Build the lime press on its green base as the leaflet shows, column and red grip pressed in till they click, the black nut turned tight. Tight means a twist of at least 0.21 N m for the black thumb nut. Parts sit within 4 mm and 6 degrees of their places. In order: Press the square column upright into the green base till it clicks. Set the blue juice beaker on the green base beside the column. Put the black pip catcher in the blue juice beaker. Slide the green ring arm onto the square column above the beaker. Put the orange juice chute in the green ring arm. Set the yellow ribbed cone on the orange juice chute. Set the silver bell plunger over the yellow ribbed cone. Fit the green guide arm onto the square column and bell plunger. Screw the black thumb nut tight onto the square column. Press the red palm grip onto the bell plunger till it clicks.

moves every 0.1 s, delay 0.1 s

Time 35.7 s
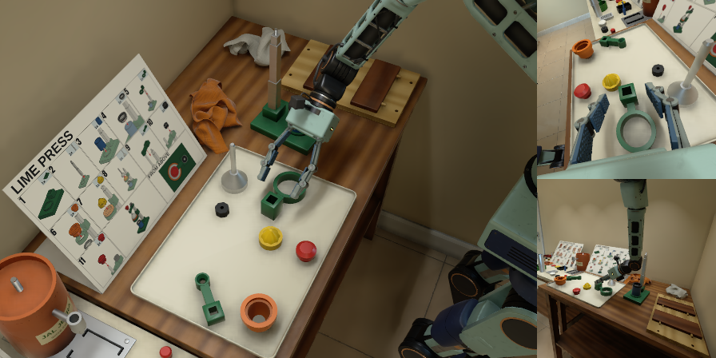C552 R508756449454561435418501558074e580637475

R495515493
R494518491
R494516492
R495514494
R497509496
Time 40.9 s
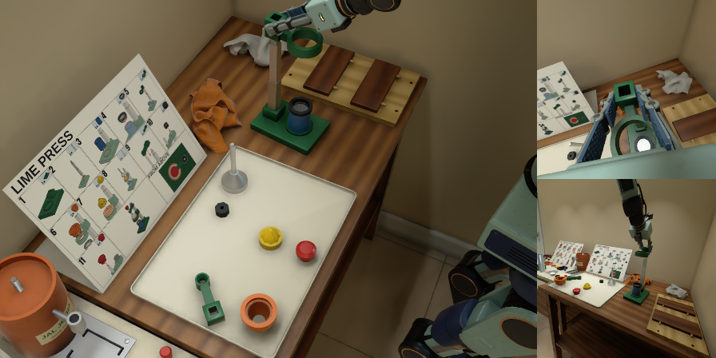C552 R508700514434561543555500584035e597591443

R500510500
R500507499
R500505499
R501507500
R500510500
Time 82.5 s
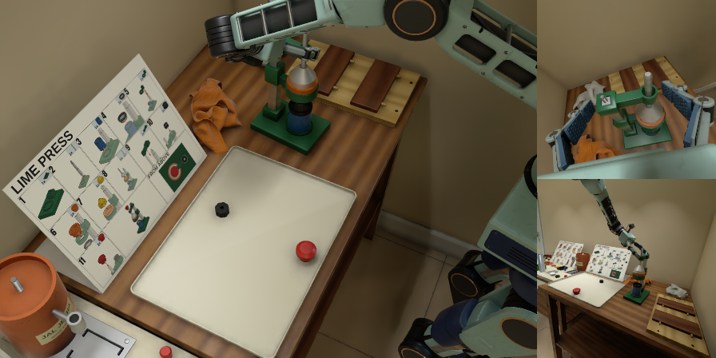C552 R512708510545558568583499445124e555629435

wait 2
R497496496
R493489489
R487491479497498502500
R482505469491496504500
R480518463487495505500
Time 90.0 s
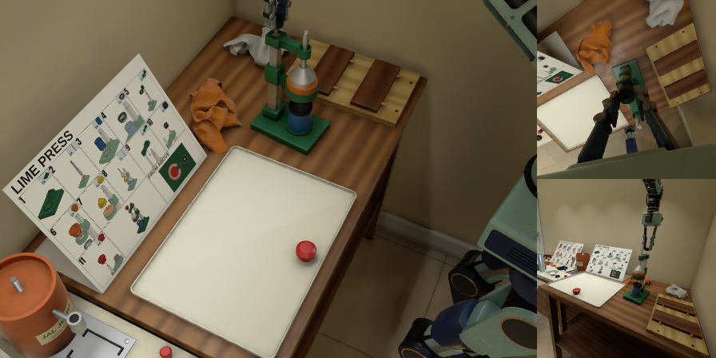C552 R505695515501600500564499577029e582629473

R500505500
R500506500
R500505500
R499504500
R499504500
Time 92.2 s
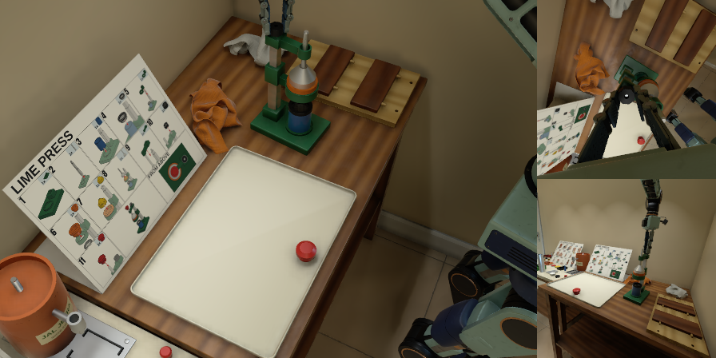C552 R505700515501600500599499511029e581630473

R499503500500554500500
R499503500500553500500
R499503500500554500500
R499503500500554500500e501501501
R499503500500555500500
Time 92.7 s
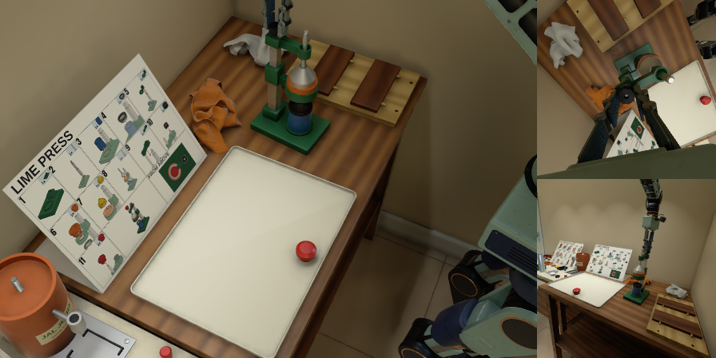C552 R505700515501600500562499422029e580628471

R499503500500555500500
R498503500500554500500e501501501
R498503500500554500500
R499503501500554500500e501502501
R499503501500555500500
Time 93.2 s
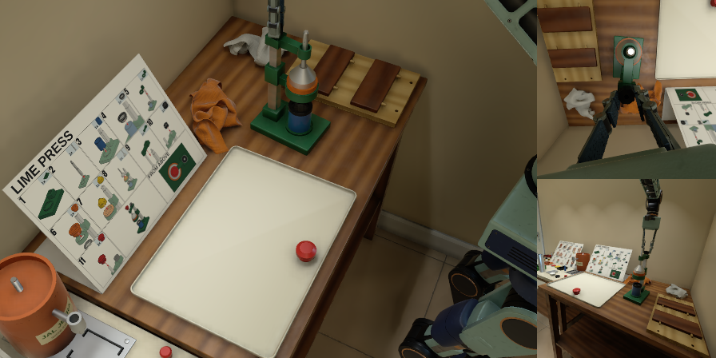C552 R505700515501600500466500406029e580628472

R499503501500555500500
R498503501500554500500e501501501
R499503501500554500500
R499503501500554500500e501502502
R499503501500554500500
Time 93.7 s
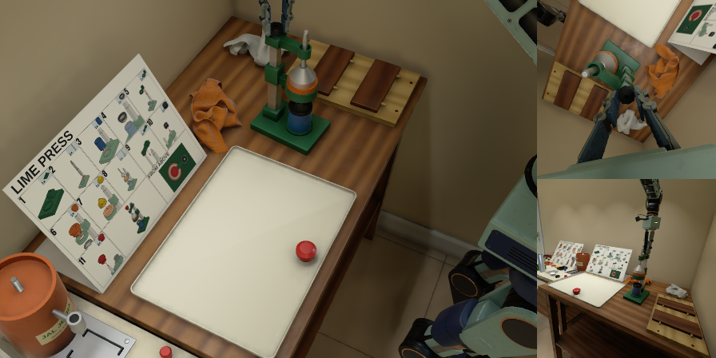C552 R505700515501600499402501480029e580628472

R499503501500555500500
R499503501500555500500e500501501
R499503501500554500500
R499503501500555500500e500502501
R499503501500555500500
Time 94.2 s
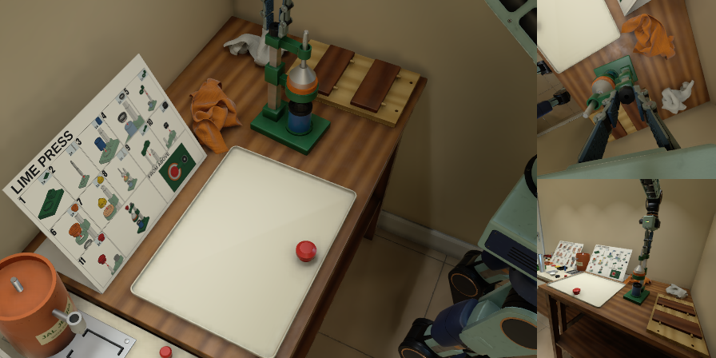C552 R505700515500600500430501571029e581628472

R500503501500553500500
R499503501500546500500
R499503501500535500500
R499503501500520500500
R500503501500508500500
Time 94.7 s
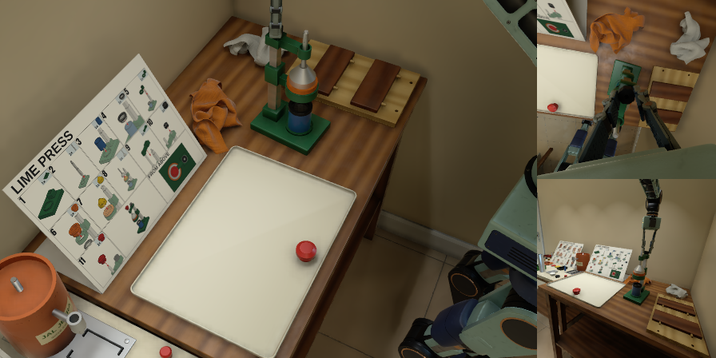C552 R505700515501600500510500600029e580627470

hold
hold
R499503501500500500514
hold
hold
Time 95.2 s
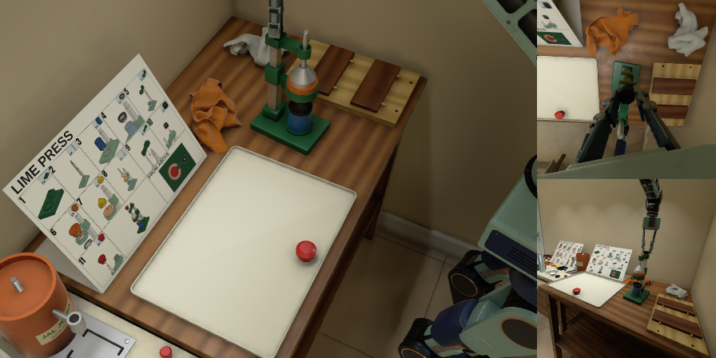C552 R505701515501600500517500599032e580627470

hold
R500499500500498500500
R500500500500486500500
R500500500500472500500
R501500500500459500500
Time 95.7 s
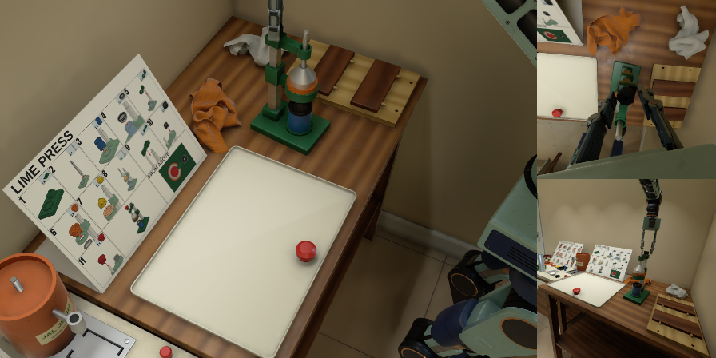C552 R504701516501600500508500600043e580628471

R501500500500450500500
R500500499500446499500
R500500500500444500500
R500500500500445500500
R501500501500444500500
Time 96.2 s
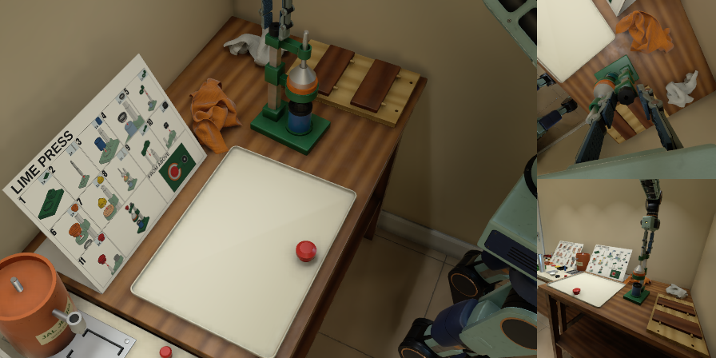C552 R504701515501600500426501567043e581630473

R499500500500445500500
R499500500500444500500
R500500500500444500500
R501500500500445500500
R501500500500445500500
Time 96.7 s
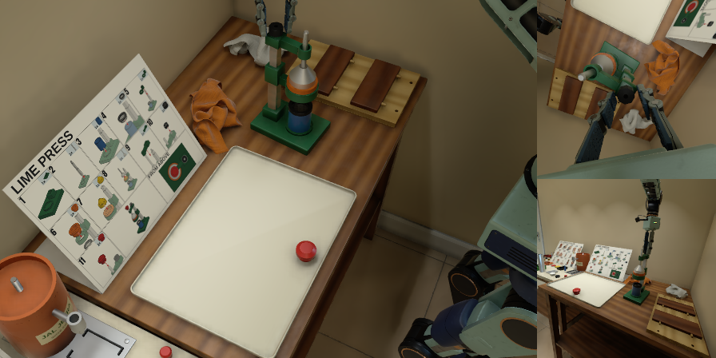C552 R504701515501600500405501469043e582632475

R500500500500446500500
R500500500500445500500
R500500500500444500500
R500500500500444500500
R500500500500444500500
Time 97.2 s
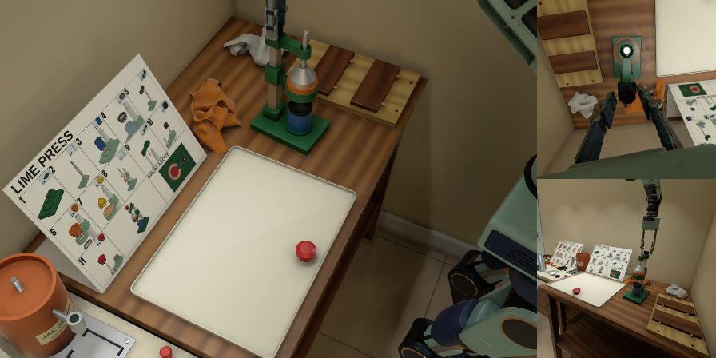C552 R505701515501600500478500403043e583634477

R500500500500446500500
R500499500500445500500
R500499500500446500500
R500500500499446500500
R500500500499445500500
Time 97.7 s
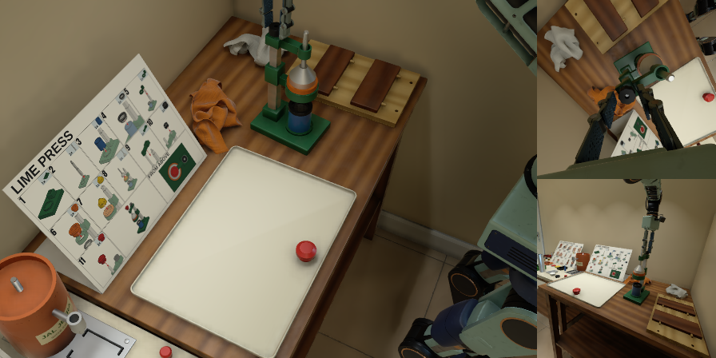C552 R505700515501600500574500432043e584636478

R500500500500445500500
R501500500501444500500
R501500500500447500500
R500500500500455500500
R499500499500465500500
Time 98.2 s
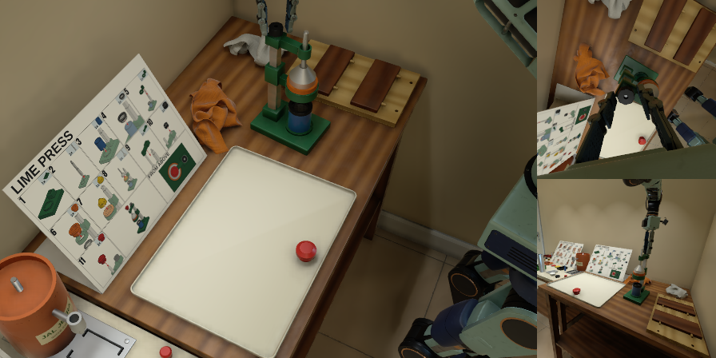C552 R505700515501600500596499528043e584638479

R500500500500480500500
R500500500500494500500
hold
hold
R500500500500500500478
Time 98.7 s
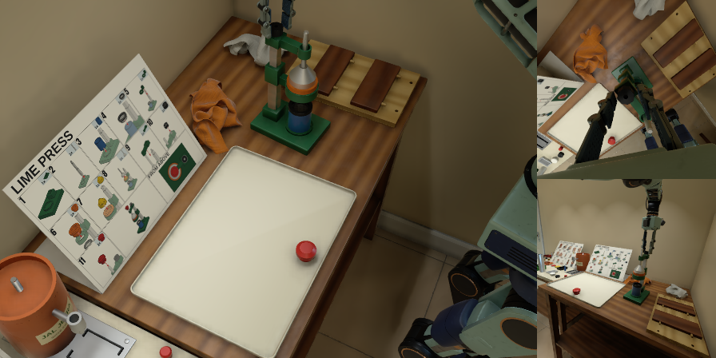C552 R505700515501600500581499558043e585639480

hold
hold
hold
hold
hold
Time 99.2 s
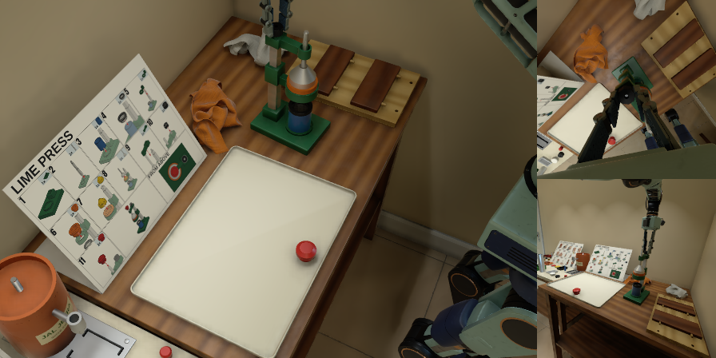C552 R504700515500600500581500558029e585639480

R501500500500503500500
R501500500500514499500
R500500500500527499500
R501500500500540500500
R501500500500550500500
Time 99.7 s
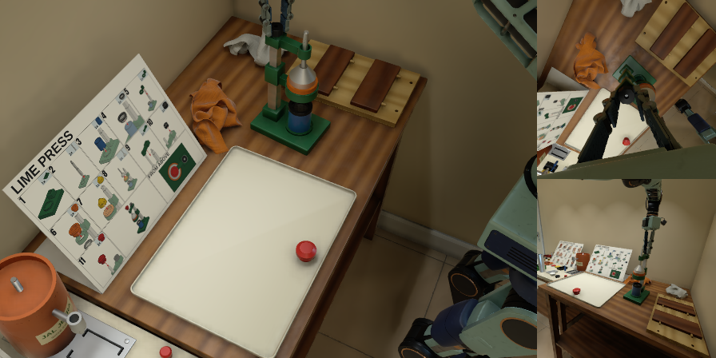C552 R504700515501600500594499533029e584638479

R500500500500552500500
R500500500500553500500
R500500500500555500500
R500500500500553500500
R500500500500553500500
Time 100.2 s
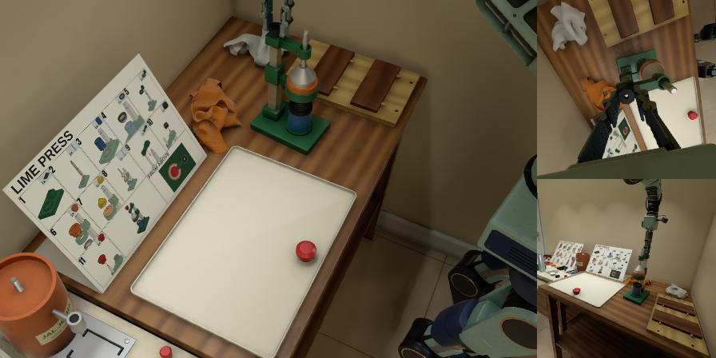C552 R505701515501600500579499438029e584636478

R500500500500553500500
R500500500500554500500
R500500500500554500500
R500500500500553500500
R500500500500554500500
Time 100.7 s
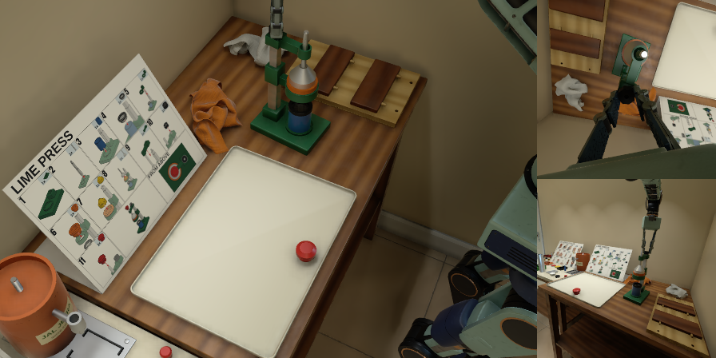C552 R505701515501600500490500401029e584634477

R500500501500554500500
R500500501500554500500
R500500501500553500500
R500500501500554500500
R500500501500554500500
